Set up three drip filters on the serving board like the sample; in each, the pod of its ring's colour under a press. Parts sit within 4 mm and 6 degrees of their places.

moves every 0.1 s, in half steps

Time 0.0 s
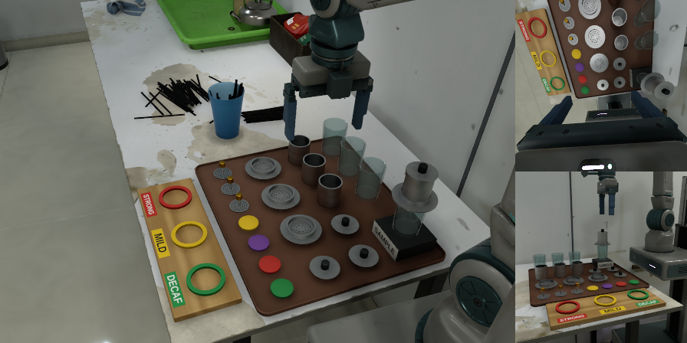C539 R528617415500600500596500529110e577529347

R500500500500500500463
R505506507
R514516516
R530534534
R548550553
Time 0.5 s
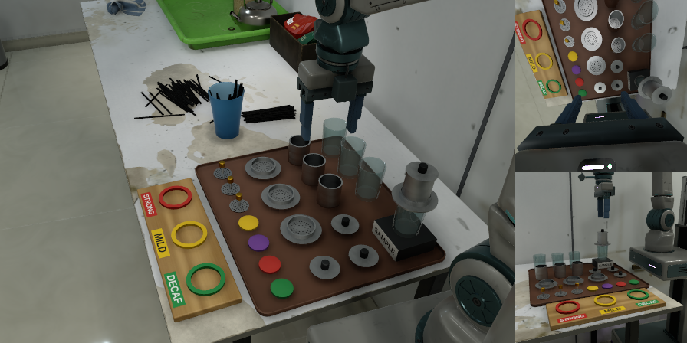C539 R532621419500600500596500529073e576529350

R558562564
R564568571
R564570571
R564570571
R564568571
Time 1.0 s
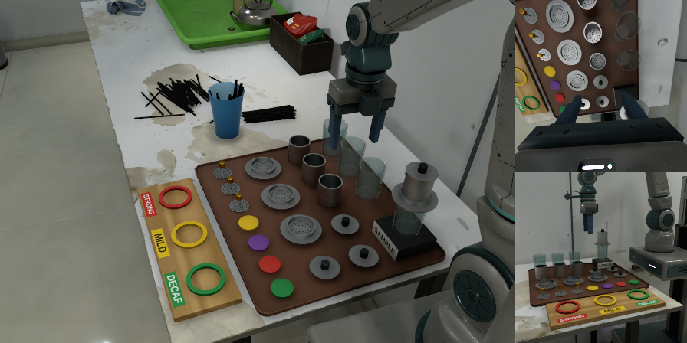C539 R548638437500600500596500529073e571532365

R564570571
R562572570
R560574568
R549566555
R534552535
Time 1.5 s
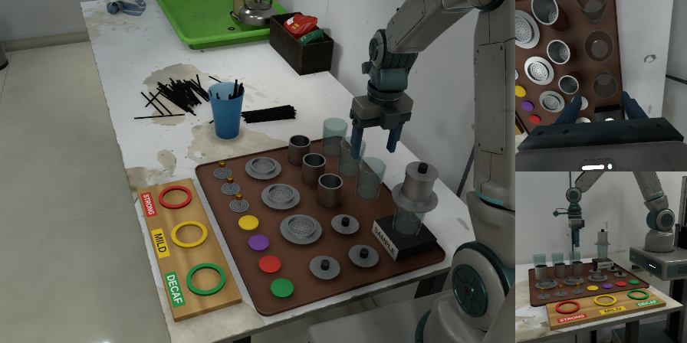C539 R563656453500600500596500529073e570539385

R514532516
R503514504
hold
hold
hold
R500502500
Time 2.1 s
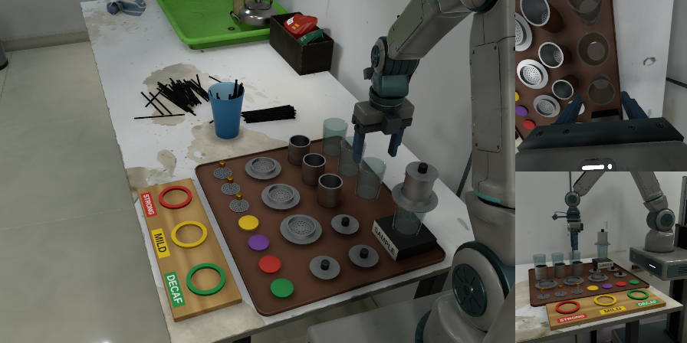C539 R564659454500600500596499529073e570541389

R500508500
R500518500
R500530500
R500538500
R500538500
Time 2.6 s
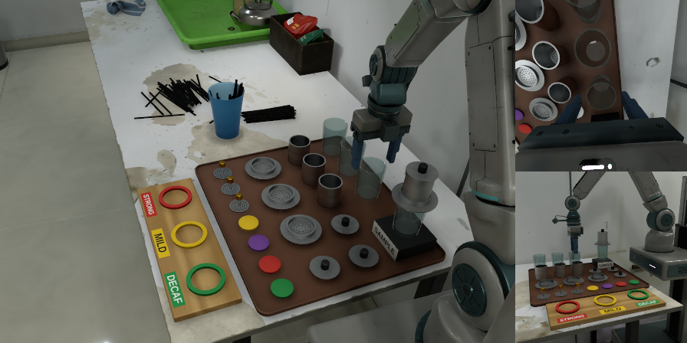C539 R563664454500600500596499529073e569543392

R500530500
R502518500
hold
R500500500
R498498500500500500483
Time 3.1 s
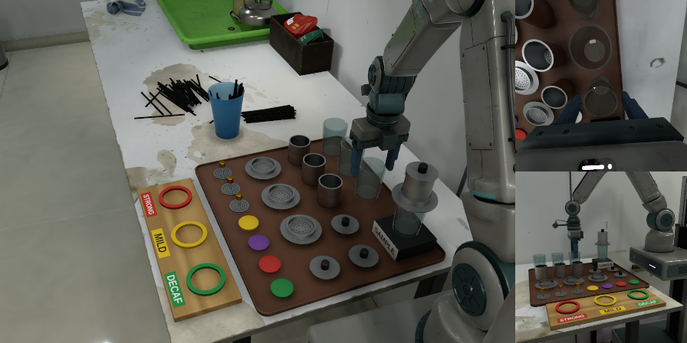C539 R564668454500600500596499529073e569545395

hold
R500500500
R502500500500500500494
hold
hold
hold
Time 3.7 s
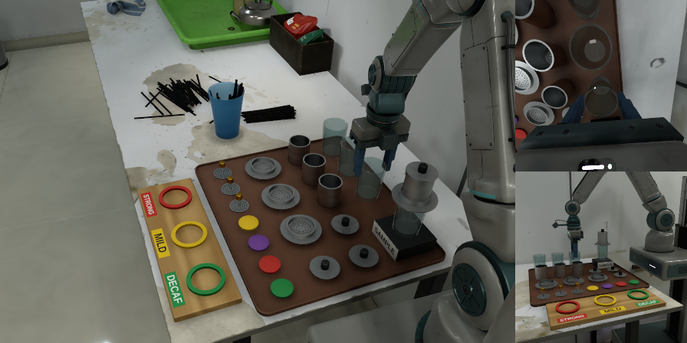C539 R564668454500600500596500529059e569545395

hold
R500496500
R500492500
R500484500
R500478500
R498462500
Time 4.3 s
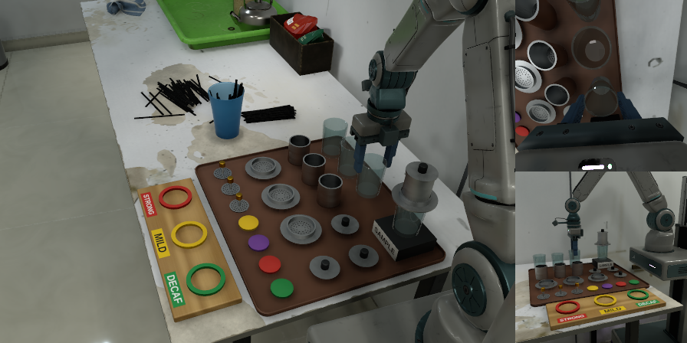C539 R564665454500600500596499529059e569544393

R494444497
R487432494
R477430491
R463438487
R454450484
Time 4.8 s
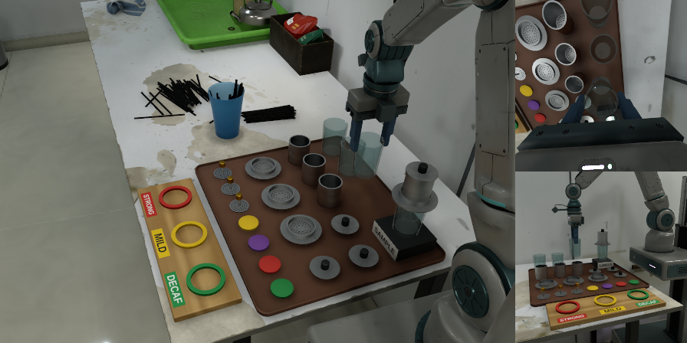C539 R558649452500600501596500528059e569538383

R442466478
R433478473
R418492467
R404502461
R394512458
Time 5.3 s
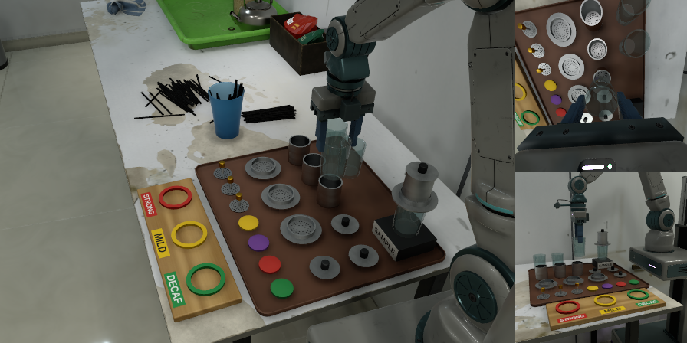C539 R538646444500600501596499528059e565537378

R391514456
R389514455
R389514457
R389516457
R389514457
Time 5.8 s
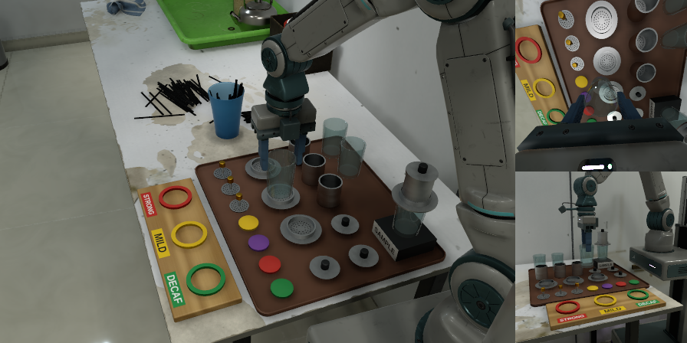C539 R510650434501600500596499529059e554539378

R389514455
R389514455
R389516455
R390516458
R392518458500500502500
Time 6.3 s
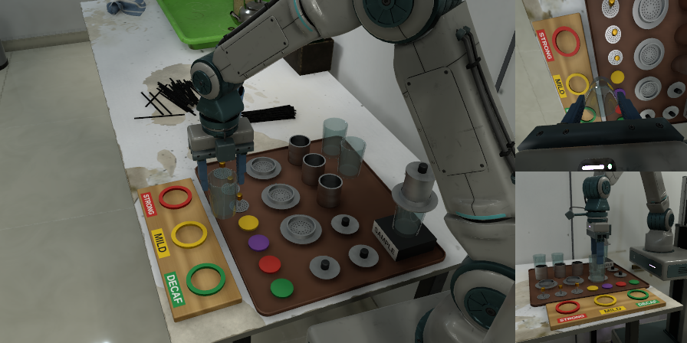C539 R482654423501600501596499529059e540545378

R398522461
R421526468
R450526479
R479516491
R494506497
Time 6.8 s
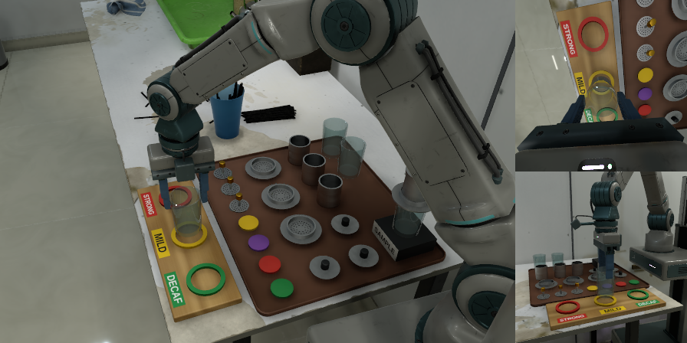C539 R467660417500600501596500529059e529552378

hold
hold
hold
R502508500
R502516500
R502520500
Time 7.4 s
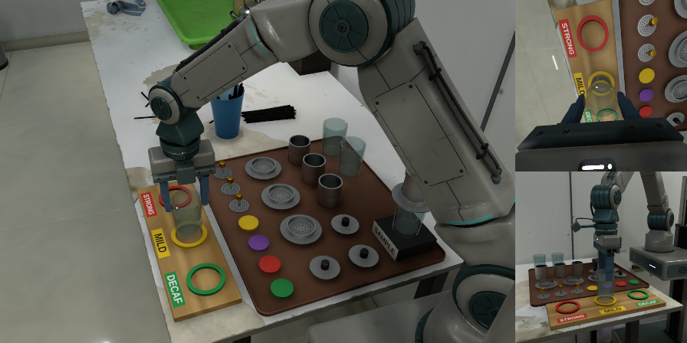C539 R467662417500600501596500529059e528553379

R500516500
R500514500
R500514500
hold
hold
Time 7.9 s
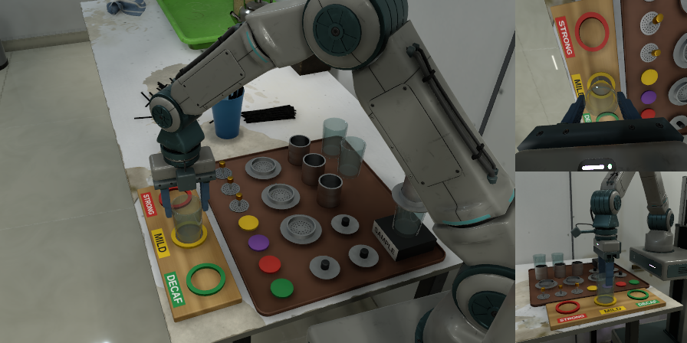C539 R467665417500600501596500529059e527554380

R500500500
hold
hold
R500500500500500500511
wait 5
R502494500
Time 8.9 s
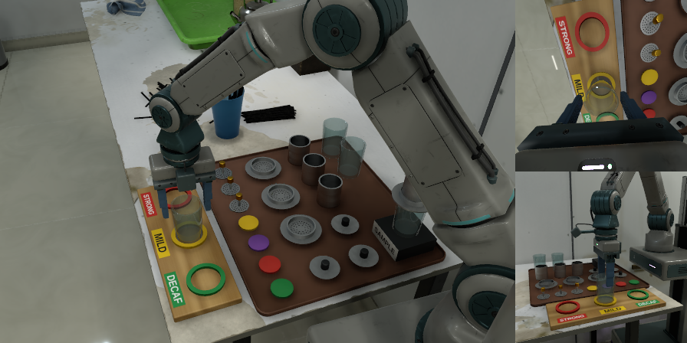C539 R467665417500600501596500529070e527554380

R502484500
R500474500
R500468502
R507464507
R520460519
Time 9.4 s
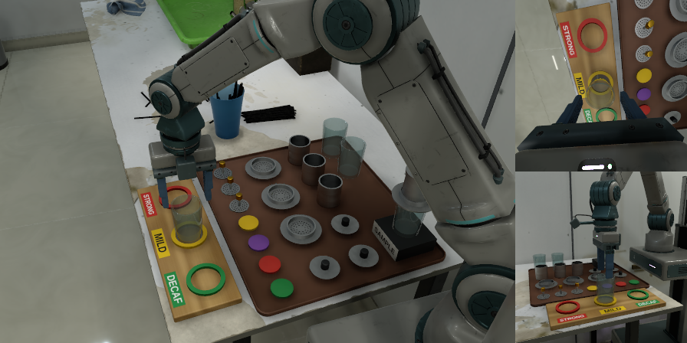C539 R468658418500600501596500529070e529552379

R540464537
R558472554500500500503
R574486570
R581494579
R584500583
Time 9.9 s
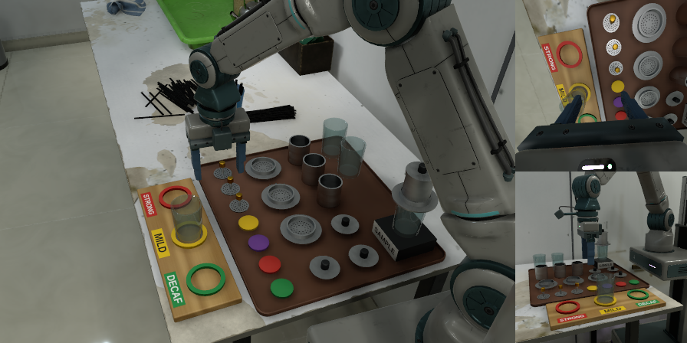C539 R484653434500600500596500529073e538548382

R586502582
R586504582
R586504582
R586504584
R586504584
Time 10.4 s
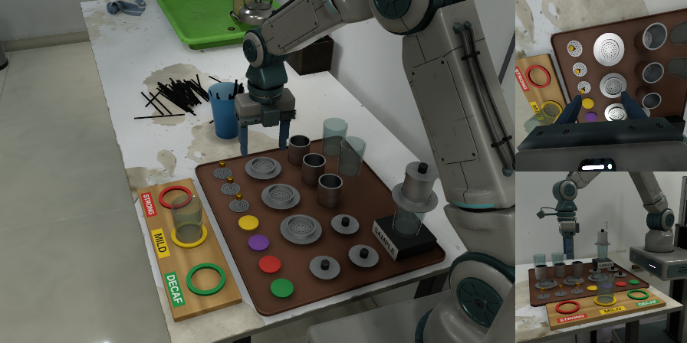C539 R506654454500600500596500529073e547549391

R586504584
R586504582
R586504582500502500500
R586504582
R586504582
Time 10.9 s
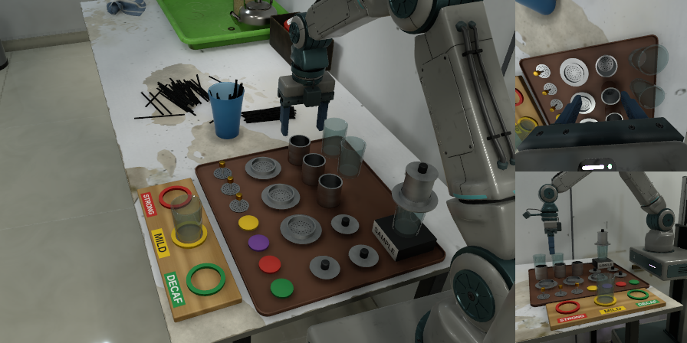C539 R526655473500600500596500528073e555553402

R586504582
R584508581
R581514577
R561520558
R539522539
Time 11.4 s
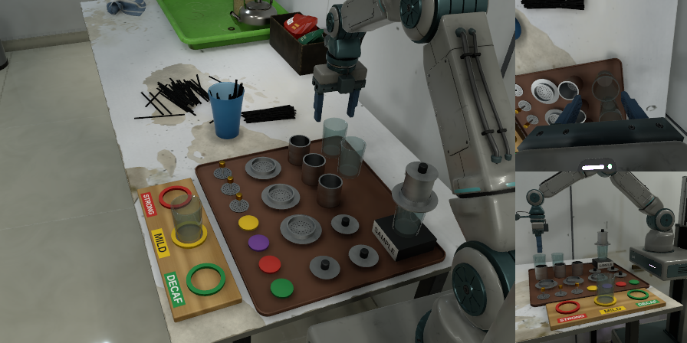C539 R547658492500600500596500528073e564562414

R518514518
hold
hold
hold
hold
hold
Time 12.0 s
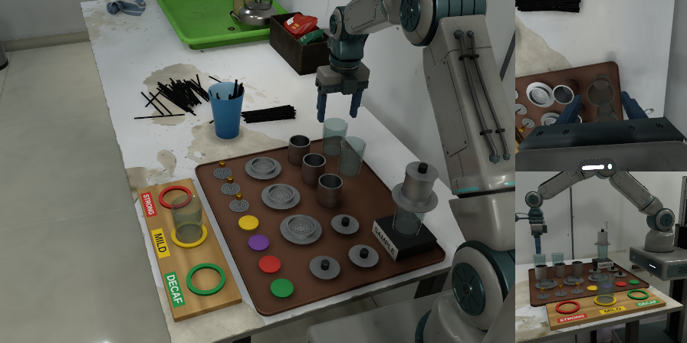C539 R549660494500600500596500528073e564564416

R500506500
R500516500
R498528500
R498536500
R498534500
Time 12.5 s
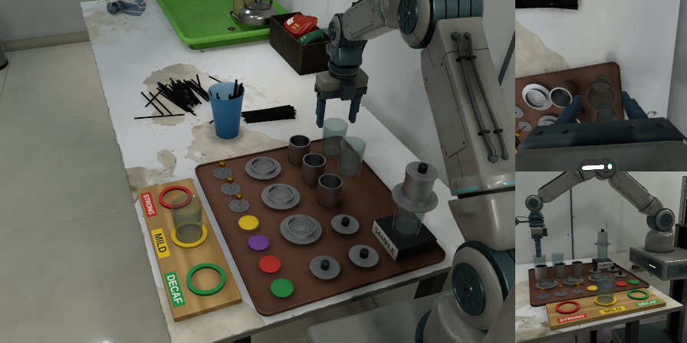C539 R548665494500600500596500528073e564566417

R500526500
R500514500
hold
hold
R500498498500500498484
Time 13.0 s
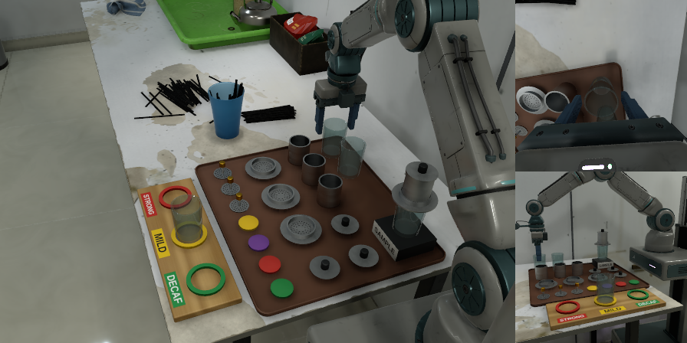C539 R548668494500600500596500528073e564568418

hold
R500500500500500500500
R500500500500500502496
hold
hold
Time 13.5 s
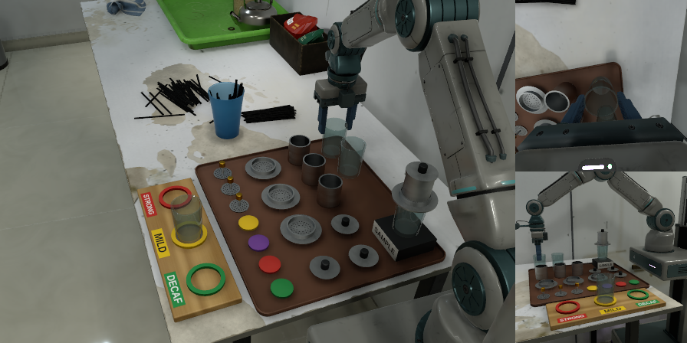C539 R548668494500600500596500528059e564567418

hold
hold
R500496500
R500490500
R500484500
R500478500
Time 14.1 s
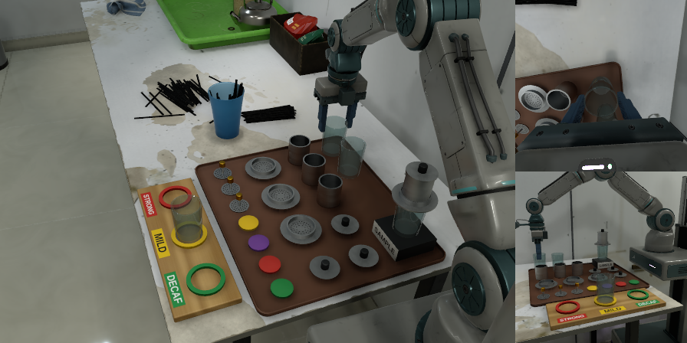C539 R548666493500600500596500528059e564567417

R498462500
R496444499
R487430494
R479430487
R466438482
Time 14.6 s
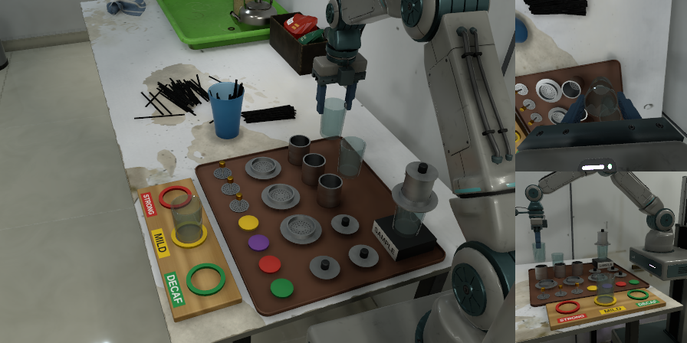C539 R545652492500600500596500528059e564561413

R457448476
R445464471
R434478465
R423494458
R411504452
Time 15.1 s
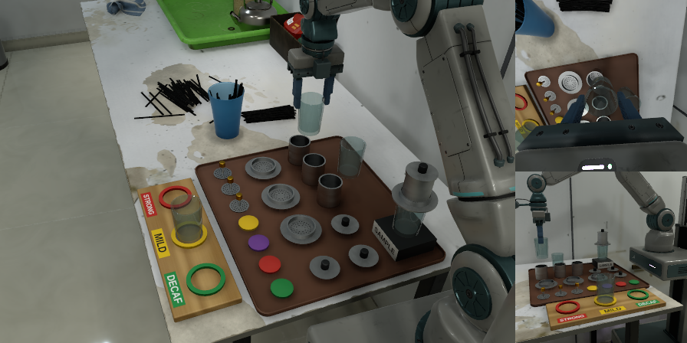C539 R529646484500600500596500528059e558557407

R402510447
R396514442
R393514442
R393514442
R393514442500500500500
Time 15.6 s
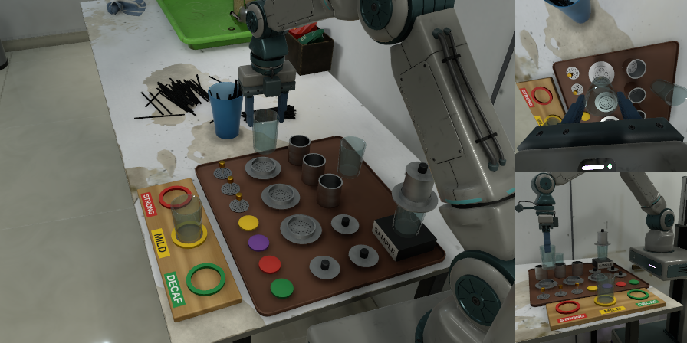C539 R503649470500600500596500528059e546556401

R395514442
R395514442
R395514442
R394516444
R394516444
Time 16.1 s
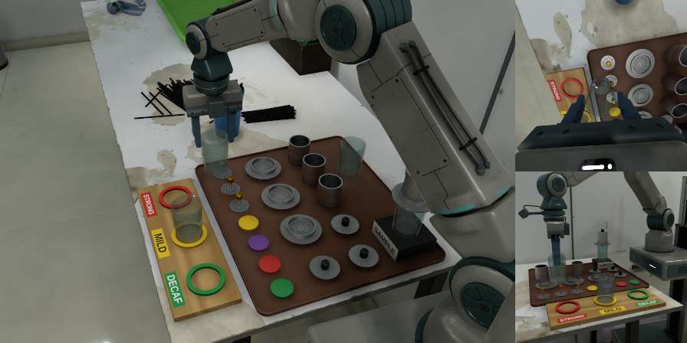C539 R476653456500600500596499528059e533561397

R398520445
R404522447
R427526458
R453526474
R479516489
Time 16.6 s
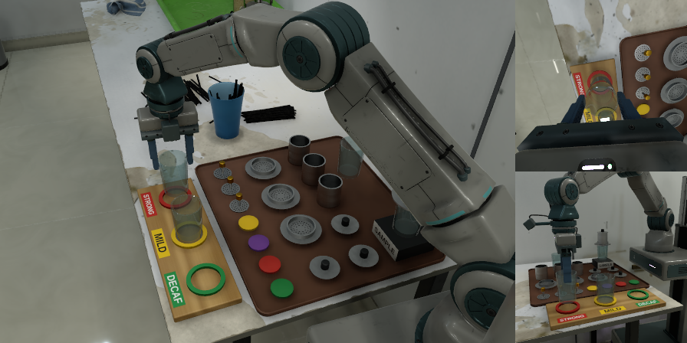C539 R457659445500600501596499528059e521569393

R492504497
hold
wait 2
R502508500
R502518500
R502522502
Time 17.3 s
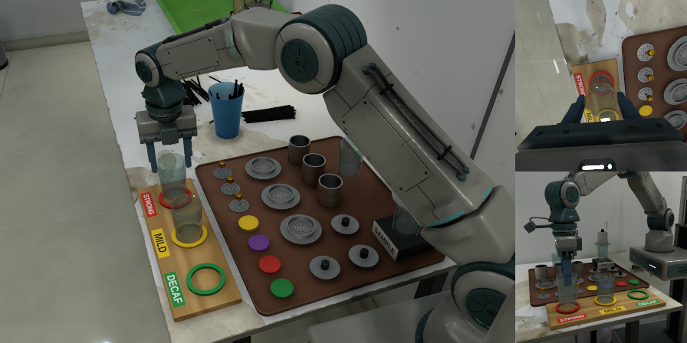C539 R456661445500600501596500528059e520570394

R500516502
R500514500
R500512498
R500510500
hold
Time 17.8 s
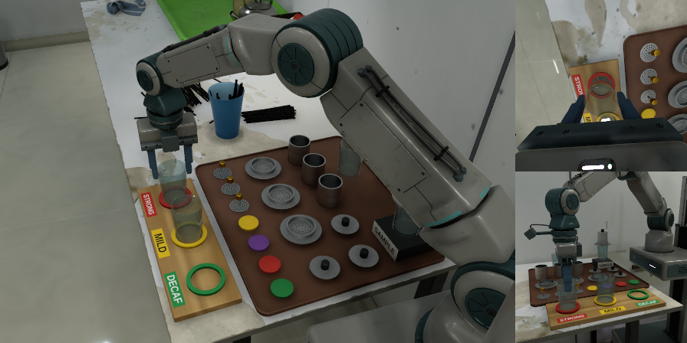C539 R456665446500600501596500528059e519572394

hold
R500502500500500500511
hold
hold
hold
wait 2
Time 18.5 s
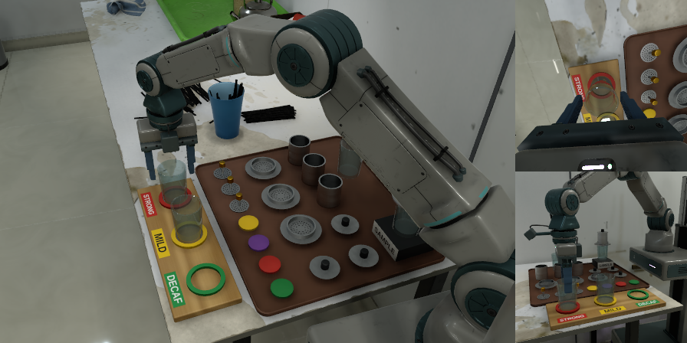C539 R456665446500600501596500528070e519572394

R502492500
R502484500
R500474500
R502468500
R510462503
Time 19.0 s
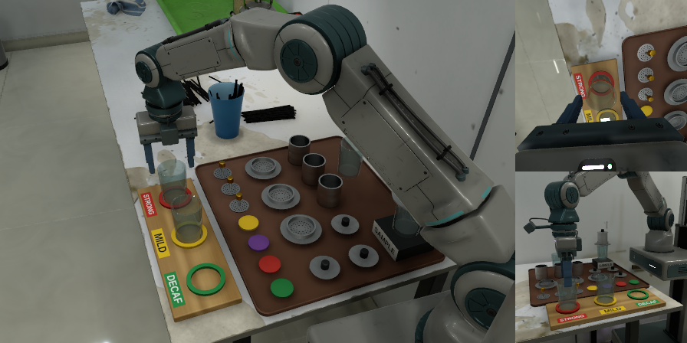C539 R456661445500600501596500528070e520570394

R523460507
R545466514
R566474519500502500503
R587484525
R601492529
